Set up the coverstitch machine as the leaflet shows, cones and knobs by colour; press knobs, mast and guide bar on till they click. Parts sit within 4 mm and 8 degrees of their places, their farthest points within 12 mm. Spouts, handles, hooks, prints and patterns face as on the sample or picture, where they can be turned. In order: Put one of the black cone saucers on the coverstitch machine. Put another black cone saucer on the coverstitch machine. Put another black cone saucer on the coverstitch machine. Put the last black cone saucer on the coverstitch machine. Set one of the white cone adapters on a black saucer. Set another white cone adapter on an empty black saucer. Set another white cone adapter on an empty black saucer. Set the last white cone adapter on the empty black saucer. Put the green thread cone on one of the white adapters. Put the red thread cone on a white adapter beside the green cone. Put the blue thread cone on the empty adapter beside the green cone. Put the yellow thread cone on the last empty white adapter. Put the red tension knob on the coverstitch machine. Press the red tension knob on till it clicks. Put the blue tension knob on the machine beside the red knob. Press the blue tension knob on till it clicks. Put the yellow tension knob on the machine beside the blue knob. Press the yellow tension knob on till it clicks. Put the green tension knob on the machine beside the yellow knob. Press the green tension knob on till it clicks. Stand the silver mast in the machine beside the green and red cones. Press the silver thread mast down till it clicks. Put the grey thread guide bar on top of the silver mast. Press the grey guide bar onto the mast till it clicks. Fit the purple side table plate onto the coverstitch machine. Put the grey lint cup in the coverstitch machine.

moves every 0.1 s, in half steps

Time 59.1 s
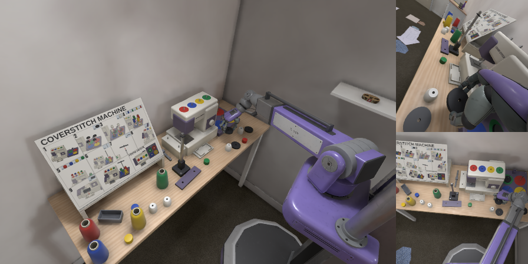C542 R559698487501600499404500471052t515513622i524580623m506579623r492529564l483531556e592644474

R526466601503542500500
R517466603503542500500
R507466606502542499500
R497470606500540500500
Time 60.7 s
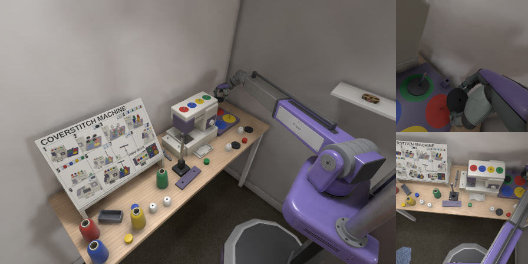C542 R551692558500600499418501558052t515513622i524580623m506579623r492529564l483531556e583638521

R499500498
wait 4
R500496497
hold
hold
hold
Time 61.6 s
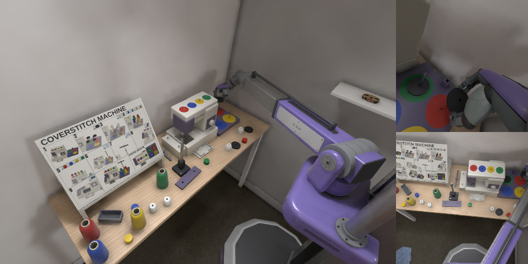C542 R551692557501600500419501558052t515513622i524580623m506579623r492529564l483531556e583638521

R502508496501500502500
R502518493
R502526493
R502532496
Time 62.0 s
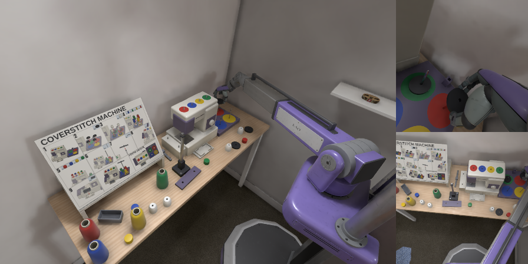C542 R551696557500600500418500558052t515513622i524580623m506579623r492529564l483531556e583641520

R500546497
R502560499
R500572497
R502574499
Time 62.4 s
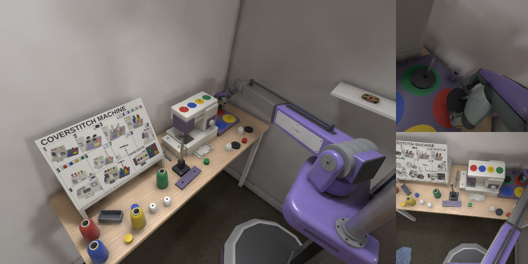C542 R551708557500600500419500558052t515513622i524580623m506579623r492529564l483531556e583651520

R500562497
R502542499t500507499m500495499
R502522499t500502500i500499500m500498500
R502508499t500499500i500501500m500501500r499500500
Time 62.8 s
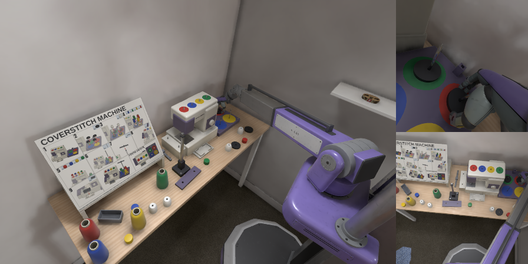C542 R551716557500600500418500558053t515512622i524580623m506580623r492529564l483531556e583660520

Rr499500500
Rt500499500i500501500m500501500r501500500
Rt500498500i500501500m500501500r501500500
Rt500496500i500503500m500503500
Rt500492500i500508500m500509500r499500503l500499504
Rt500492499m500511499r499501507l499500504
